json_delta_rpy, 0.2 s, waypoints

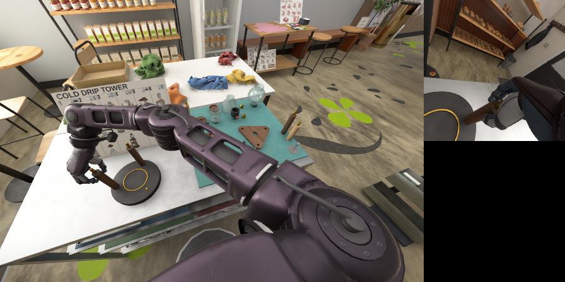R 468 204 957, -1 0 -100, -61 80 0, 23, tips 13 20 105, 20 55 106, 5 56 105, -9 33 55, -18 32 50. Base. Head -28 52. Camera 118 -35 1391, 55 -29 -78, -46 -89 0

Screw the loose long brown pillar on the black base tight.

{"arm": {"position": {"x": 1.0, "y": -0.3, "z": 0.4}, "rotation": {"roll": -0.2, "pitch": -0.7, "yaw": -28.8}, "grip": 0.05, "thumb": {"thumb_x": 0.7, "thumb_y": 14.7, "thumb_z": -4.3}, "index": {"index_x": -1.0, "index_y": -6.6, "index_z": -2.4}, "middle": {"middle_x": 0.0, "middle_y": -4.9, "middle_z": -2.1}, "ring": {"ring_x": 0.0, "ring_y": 0.5, "ring_z": -2.5}, "little": {"little_x": 1.0, "little_y": 1.0, "little_z": -1.0}}, "base": {"forward": 0.0, "left": 0.1, "turn_left": 0.0}}
